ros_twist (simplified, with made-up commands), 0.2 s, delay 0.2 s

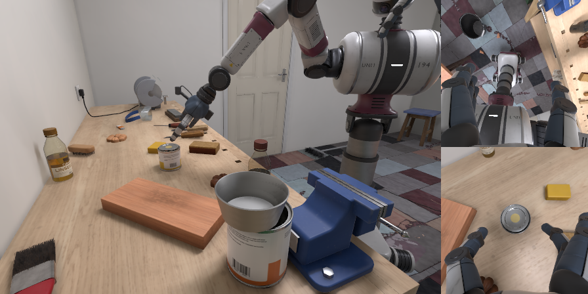R 383 -728 139, 9 -62 -78, -99 -14 0, 96, tips 0 -58 145, 23 102 129, 0 56 146, -23 102 129. L 383 -70 439, 0 0 -100, 0 -100 0, 126, tips 0 76 145, 23 -74 147, 0 -74 147, -23 -74 147. Camera 1117 -415 381, -91 -20 -36, -21 98 -1

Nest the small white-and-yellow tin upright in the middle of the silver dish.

right_twist: {linear: {x: -0.002, y: -0.008, z: -0.009}, angular: {x: 0.00, y: 0.00, z: 0.00}}
right_gripper: {position: 0.097}
right_thumb: {thumb_x: 0.000, thumb_y: 0.000, thumb_z: 0.000}
right_index: {index_x: 0.000, index_y: 0.000, index_z: 0.000}
right_middle: {middle_x: 0.000, middle_y: 0.000, middle_z: 0.000}
right_ring: {ring_x: 0.000, ring_y: 0.000, ring_z: 0.000}
left_twist: {linear: {x: 0.000, y: -0.001, z: 0.000}, angular: {x: 0.00, y: 0.00, z: 0.00}}
left_gripper: {position: 0.126}
left_thumb: {thumb_x: 0.000, thumb_y: 0.000, thumb_z: 0.000}
left_index: {index_x: 0.000, index_y: 0.000, index_z: 0.000}
left_middle: {middle_x: 0.000, middle_y: 0.000, middle_z: 0.000}
left_ring: {ring_x: 0.000, ring_y: 0.000, ring_z: 0.000}
